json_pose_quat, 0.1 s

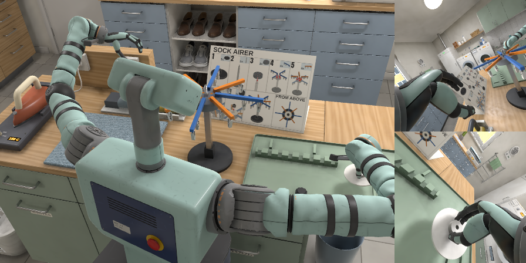R 526 -419 966, 3 -10 -99, 100 -3 4, 25, tips 13 21 104, 20 58 105, 6 59 105. L 516 426 1215, 4 -54 -84, -64 64 -43, 48, tips 13 -9 104, 18 -70 105, 3 -70 105. Base. Camera -454 -434 1879, 65 41 -64, 48 -87 -7
{"right": {"position": [0.526, -0.419, 0.966], "rotation": [0.047, 0.717, 0.695, -0.022], "gripper": 0.025, "thumb": [0.013, 0.021, 0.104], "index": [0.020, 0.058, 0.105], "middle": [0.006, 0.059, 0.105]}, "left": {"position": [0.516, 0.426, 1.215], "rotation": [0.079, 0.331, -0.901, 0.270], "gripper": 0.048, "thumb": [0.013, -0.009, 0.104], "index": [0.018, -0.070, 0.105], "middle": [0.003, -0.070, 0.105]}, "base": [0.000, 0.000, 0.000]}

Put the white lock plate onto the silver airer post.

{"right": {"position": [0.525, -0.382, 1.013], "rotation": [0.041, 0.692, 0.721, -0.021], "gripper": 0.010, "thumb": [0.013, 0.030, 0.102], "index": [0.019, 0.055, 0.104], "middle": [0.006, 0.055, 0.103]}, "left": {"middle": [0.003, -0.070, 0.106]}}
